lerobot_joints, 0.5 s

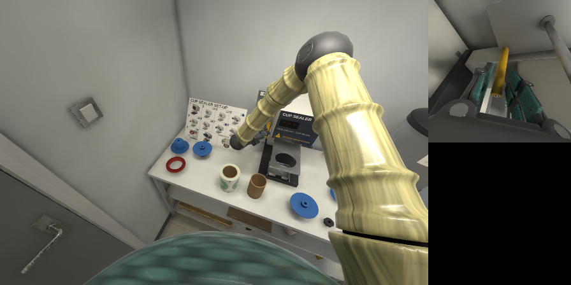R joints 113 2 18 100 56 80 93, 851 -236 210, 65 -70 -29, -14 -48 87, 36. Torso joints 777. Base. Camera 131 6 847, 70 5 -72, 7 -100 0
{"j1.pos": 112.6, "j2.pos": 1.8, "j3.pos": 18.4, "j4.pos": 99.8, "j5.pos": 55.8, "j6.pos": 79.5, "j7.pos": 93.1, "grip.pos": 32, "t1.pos": 777.2, "forward.pos": 0.0, "left.pos": 0.0, "turn_left.pos": 0.0}

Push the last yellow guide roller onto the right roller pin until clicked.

{"j1.pos": 113.7, "j2.pos": 0.8, "j3.pos": 20.3, "j4.pos": 102.7, "j5.pos": 57.7, "j6.pos": 82.0, "j7.pos": 94.8, "grip.pos": 32, "t1.pos": 777.2, "forward.pos": 0.1, "left.pos": 0.0, "turn_left.pos": 0.0}
